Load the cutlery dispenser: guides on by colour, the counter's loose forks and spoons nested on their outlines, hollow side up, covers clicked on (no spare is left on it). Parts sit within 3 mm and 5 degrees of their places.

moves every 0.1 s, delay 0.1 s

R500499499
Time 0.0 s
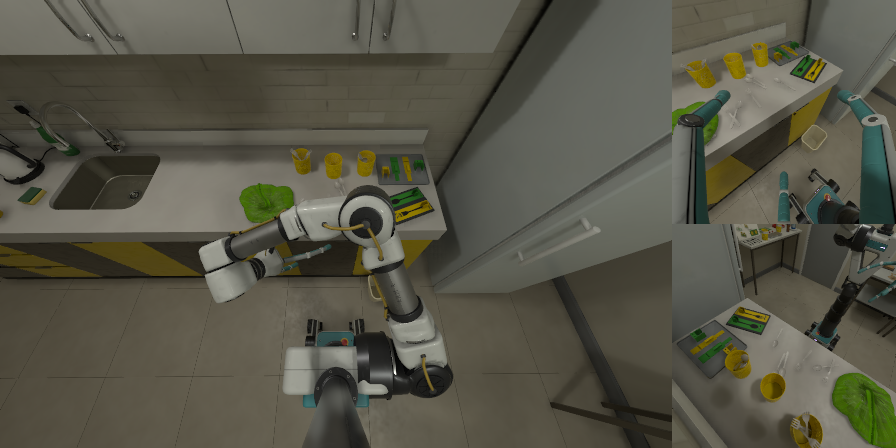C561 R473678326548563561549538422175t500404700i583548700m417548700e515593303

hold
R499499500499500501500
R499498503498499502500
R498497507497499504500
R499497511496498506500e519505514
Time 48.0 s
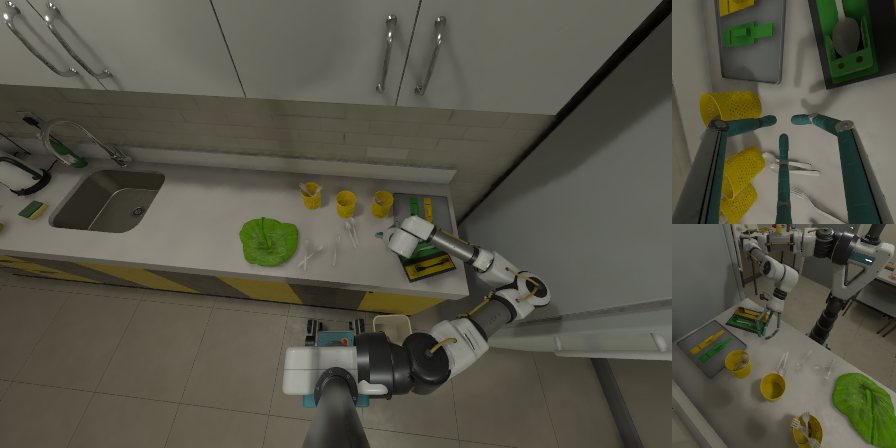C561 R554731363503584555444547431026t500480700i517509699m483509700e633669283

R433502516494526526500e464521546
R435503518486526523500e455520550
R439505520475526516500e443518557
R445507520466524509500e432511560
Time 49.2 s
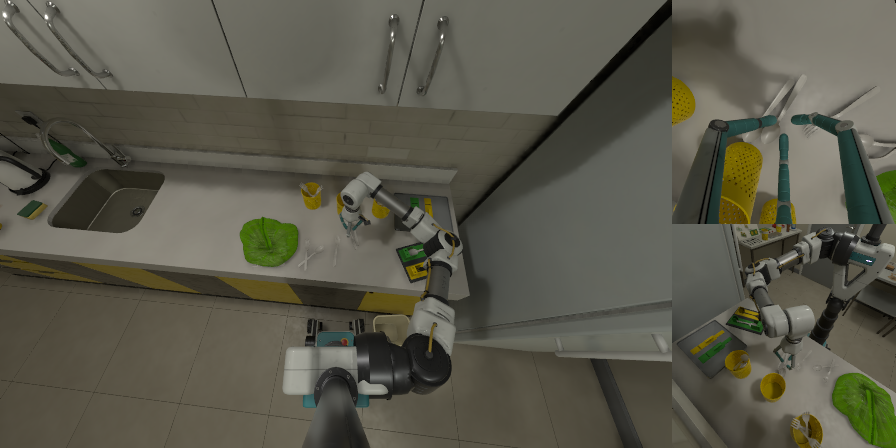C562 R516740371500600501405500470026t500480700i517509699m483509700e591680323

hold
hold
R500505498t500502500i498500500m503499499
R500511497t500508497i491495497m511494496
R501518496t500502500i498499500m502499500
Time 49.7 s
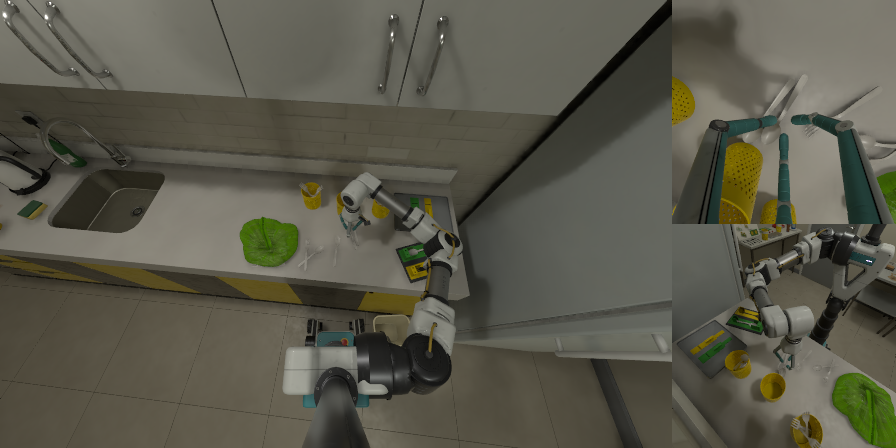C562 R517741371500600502405500469023t500482700i516509699m485509699e591681323

R500521497t500506498i493496498m506496498
R500519497500501500500t500497502i503502502m495503502
R499515498t500498501
R499508499
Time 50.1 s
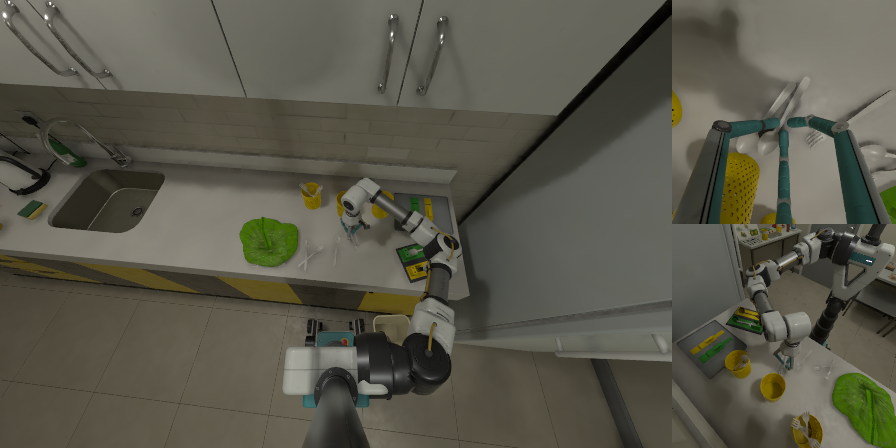C562 R517748370500600501405500470015t500485699i512507699m488507699e591684321

hold
R499500499
hold
hold
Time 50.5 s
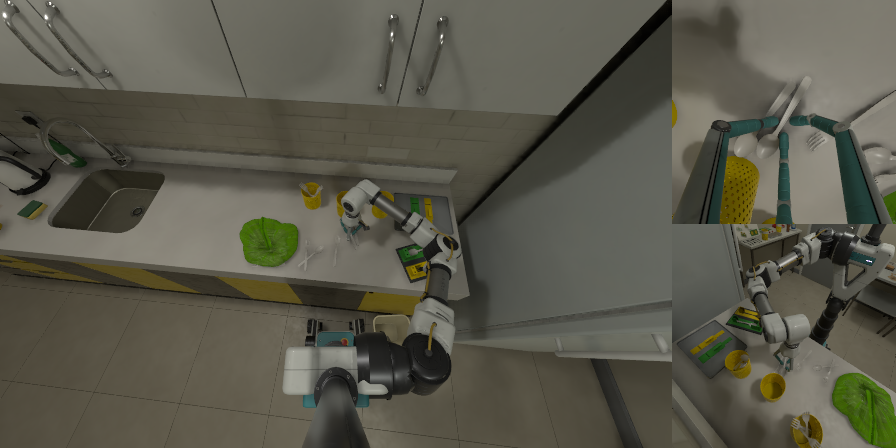C562 R517750370500600501405500470021t500483700i514508700m485509700e591685321

R500499499t500505500i495497500m504497500
R501499500
Rt500505500i495497500m505497500
Rt500505500i495497500m505498500
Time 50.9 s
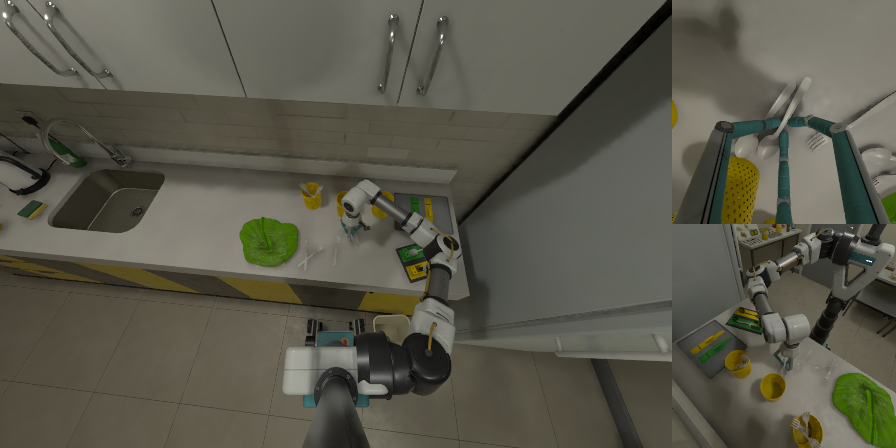C562 R517750371500600501405500470012t500487700i510506700m489506700e592685321

Rt500501500i495497500m505497500
Ri495496499m505497499
Rt500500499i494496499m505496499
Rt500503499i498498499m502498499
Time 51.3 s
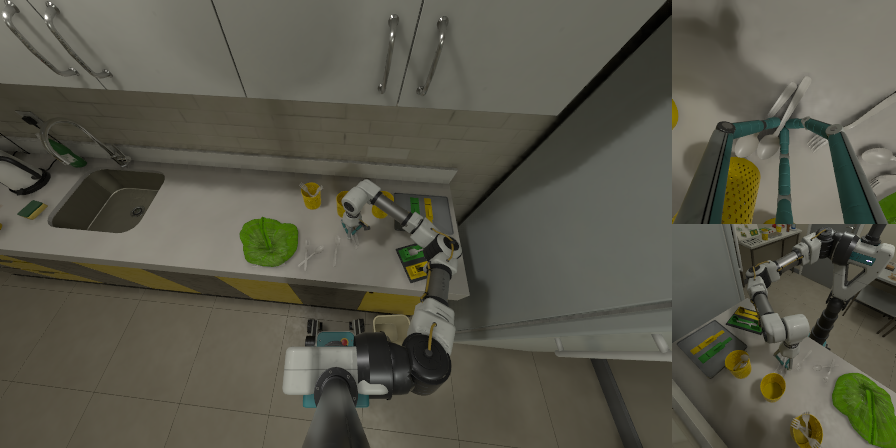C562 R517750371500600501405500470007t500487700i506505700m493505700e592685321

Rt500507498i494496497m505496498
Rt500509497i493495496m507495496
Rm507495497
hold
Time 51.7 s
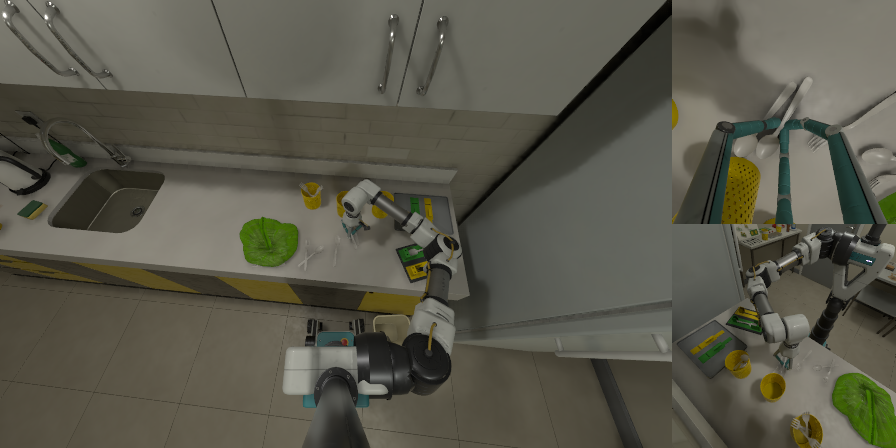C562 R517750371500600501405500470000t500491699i504502699m495502699e592685321

Rt500503499m506498498
hold
Rt500502501i498499501m503499501
hold
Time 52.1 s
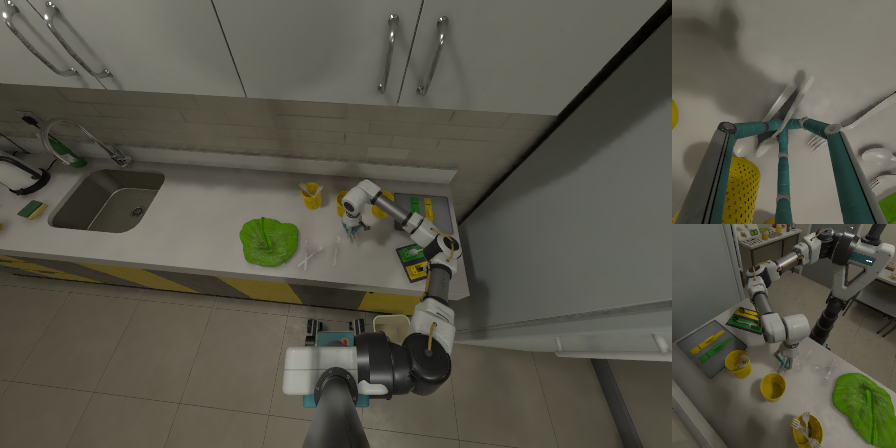C562 R517750371500600501405500470000t500492698i504502699m495502699e592685321

Rt500503501
Rt500505500i497499499
Rt500505498i492496497m508496497
Rt500507497i490494496m511494496
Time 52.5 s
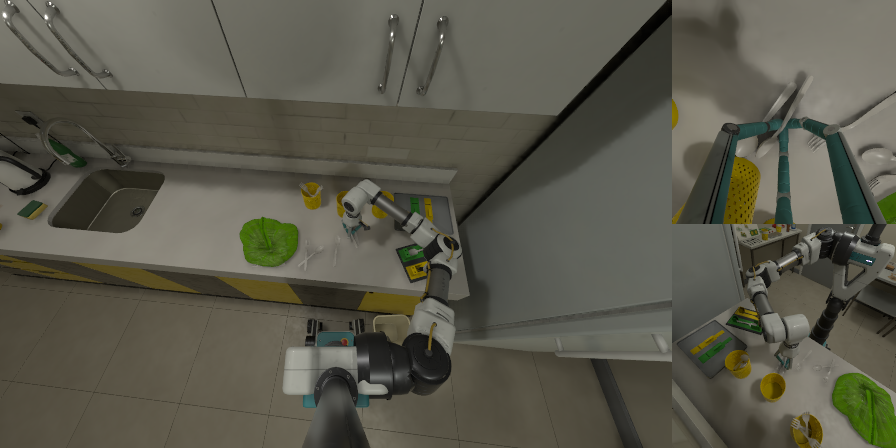C562 R517750371500600501405500470000t500493700i505503701m495503701e592685321

hold
hold
hold
hold
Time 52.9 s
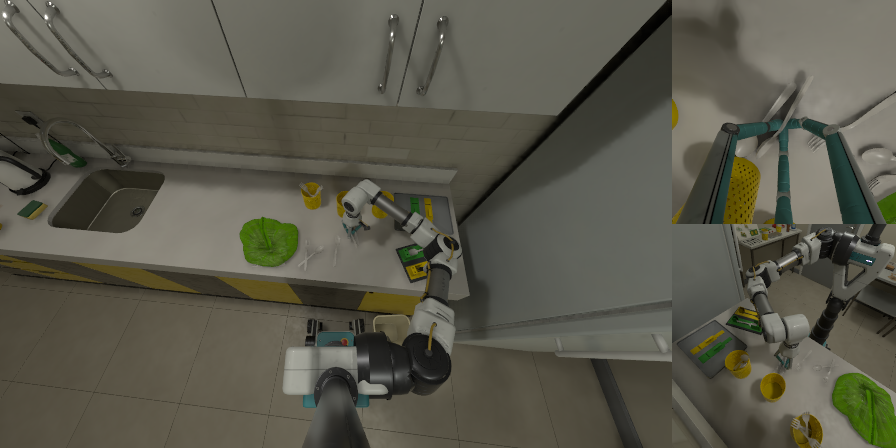C562 R517750371500600501405500470000t500494700i505502701m496502701e592685321

hold
hold
hold
Ri490495496
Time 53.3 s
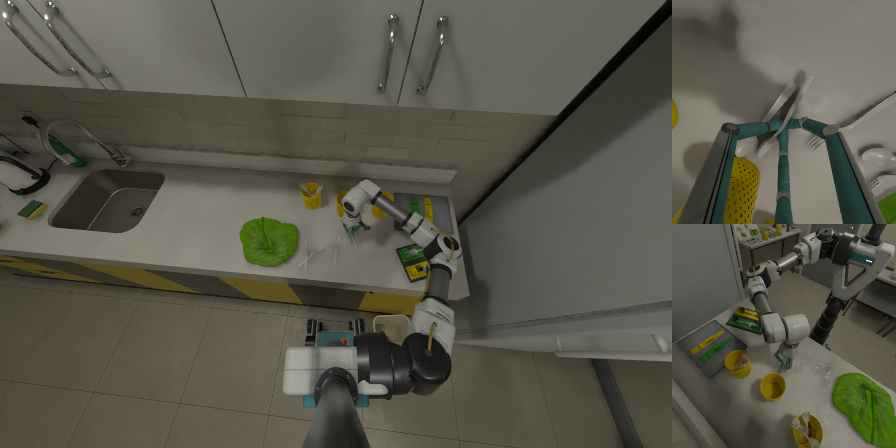C562 R517750371500600501405500470000t500494700i505502701m496502701e592685321

Rt500503498i494497496m506497496
Rt500496499i502502498m498502498
Rt500491500i509506499m491506499
Rt500491501i510506500m491506500
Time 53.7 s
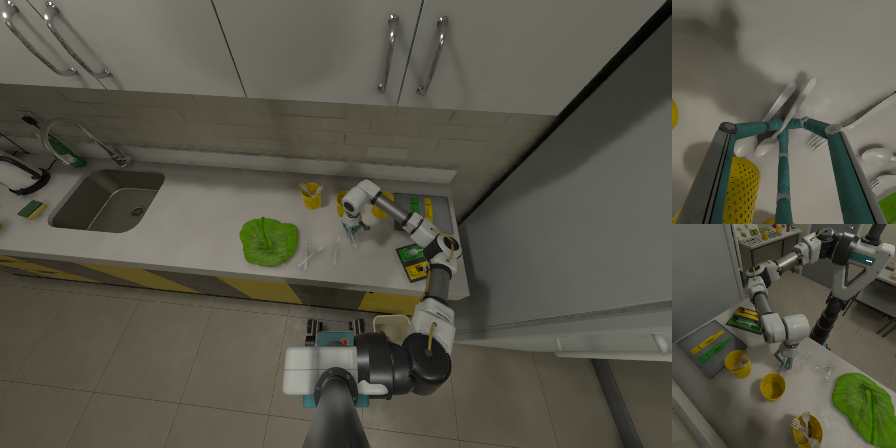C562 R517750371500600501405500470002t500491699i506503699m494503699e592685321

hold
Rm497502500
hold
hold
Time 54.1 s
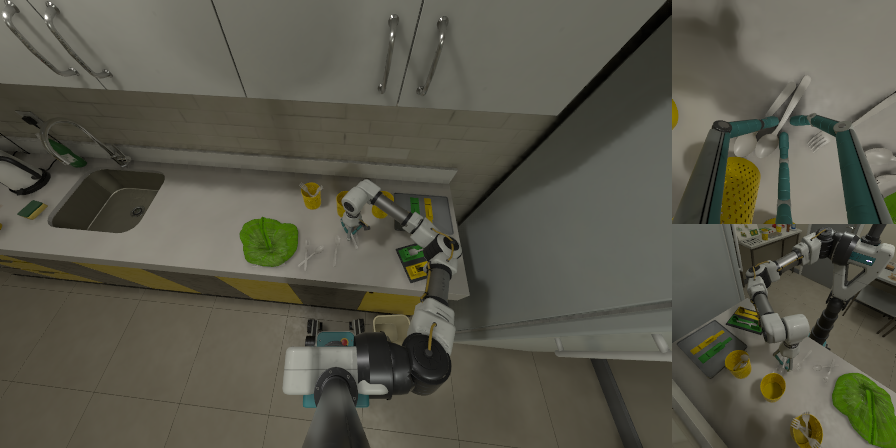C562 R517750371500600501405500470021t500484700i515508699m485508699e592685321

hold
R501498496503500500500
R502497492506501501500
R503498490508501502500
R502499490508501503500
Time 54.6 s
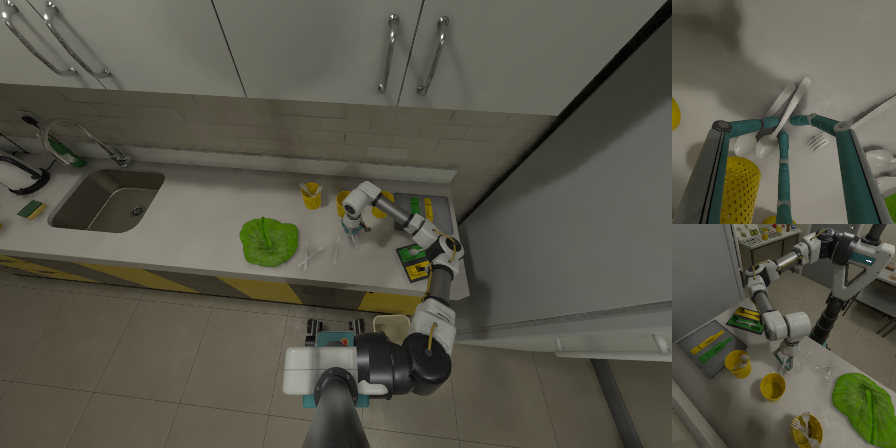C562 R518749370499600506404501471021t500484700i515508699m485508699e594685320

R501500493505501502500
hold
hold
hold
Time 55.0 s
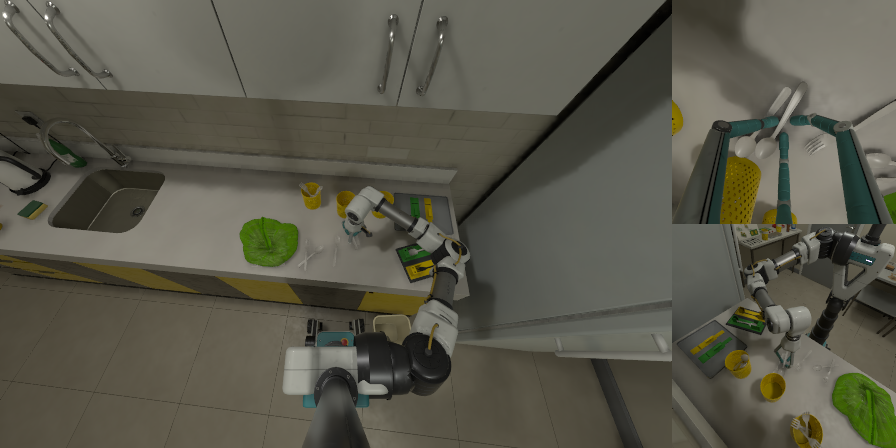C562 R518750368497599511404500472021t500484700i515508699m485508699e598686317

Rt500504500i498499500m502499500
Rt500506500i496498500m504498500
Rt500506500i496498500m504498500
Rt500506500i496498500m504498500
Rt500501499i496497500m504497500
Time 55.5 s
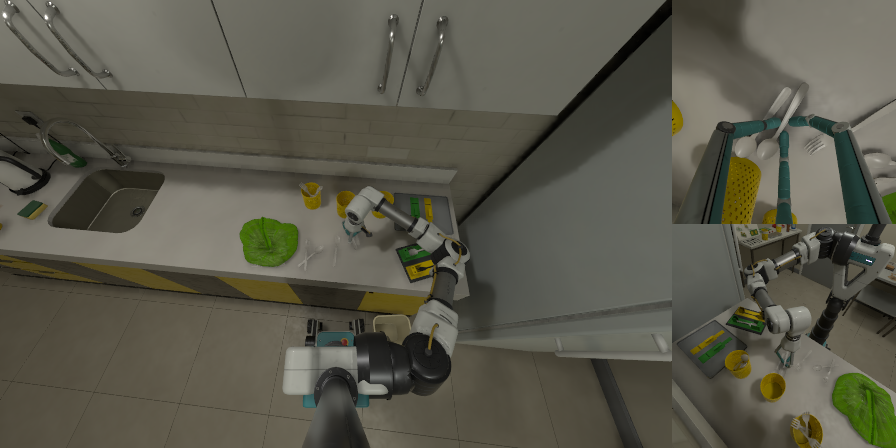C562 R518750368497599511404500472013t500488700i512507700m488507700e598686317

Ri496497500m504497500
Ri495496500m505496500
Ri495496500m500499500
Ri495496499
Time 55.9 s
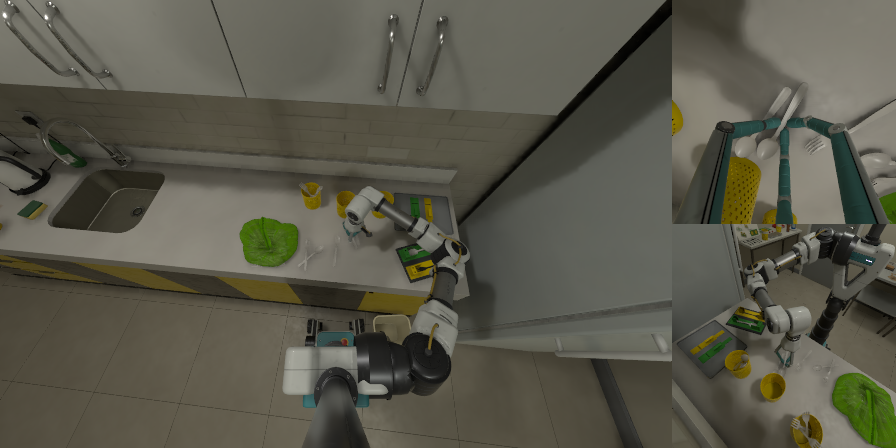C562 R518750368497599511404500472009t500487700i508506700m492506700e598686317

Rt500503499i497497498m504497498
Rt500507498i493495496m510493496
Rm509494497
Rm506496498
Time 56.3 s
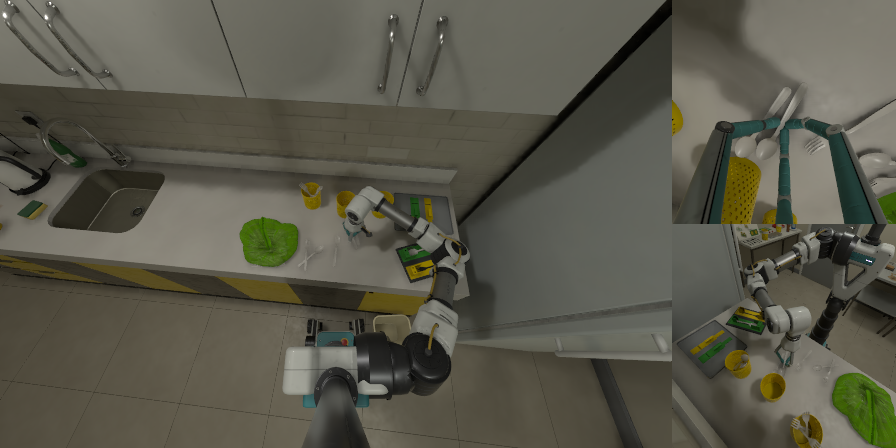C562 R518750368497599511404500472006t500487700i506505700m493505699e598686317

Rm505496498
hold
hold
R499490499
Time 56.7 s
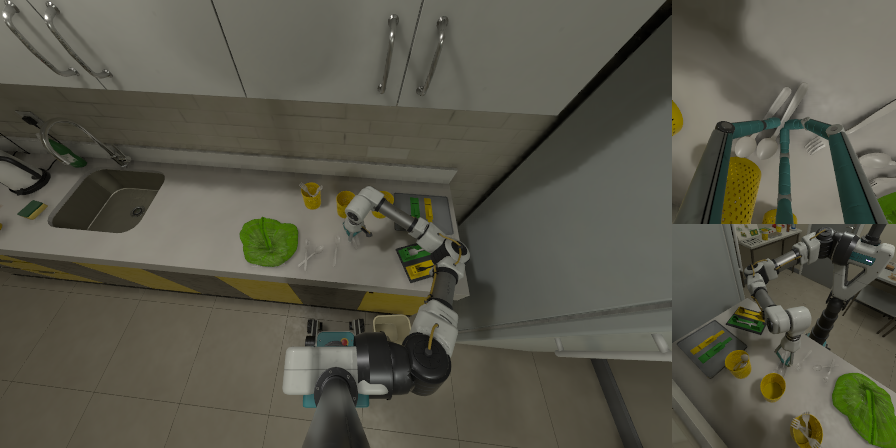C562 R518750368497599511404500472004t500487700i505504699m495504699e598686317

R500480498502499500500i495494498
R507467496509496501500
R516460492518492501500
R532461486529485499500
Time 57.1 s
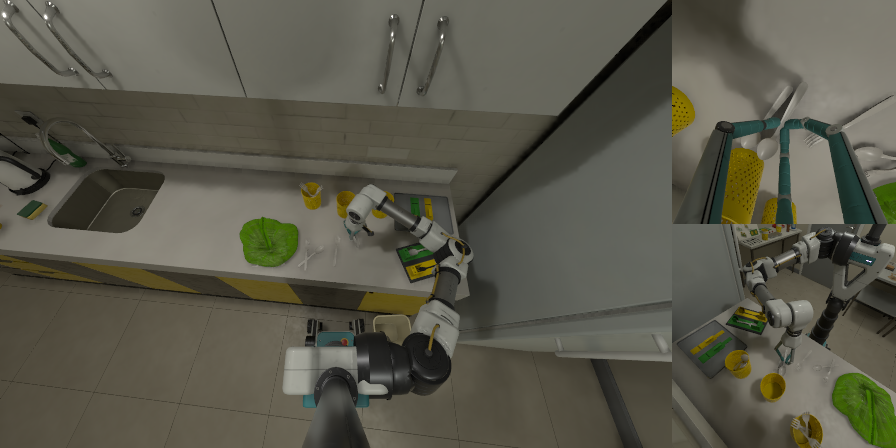C562 R520743368496599517405501469004t500487700i505504700m495504699e600684317

R545467481535479495500
R555475478531474488500
R561480478522472480500
R563485481511471475500m504495498
